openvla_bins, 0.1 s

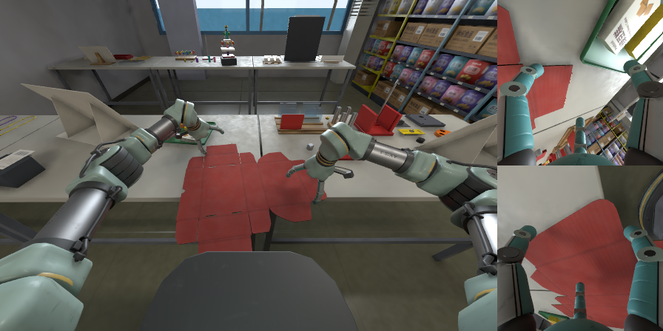R 229 62 634, -3 54 84, -79 50 -35, 140, tips 0 -78 147, 68 39 147, -67 39 147. L -201 -132 804, 10 21 97, -78 -59 21, 134, tips 0 78 147, 59 -35 149, -68 -39 146. Base. Head 0 42. Camera 507, 0 -73 -68

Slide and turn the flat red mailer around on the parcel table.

131 121 133 131 128 129 251 128 128 128 128 128 128 128 128 128 123 131 126 124 126 126 255 128 128 128 129 127 127 128 128 128 128 128 128 128 128
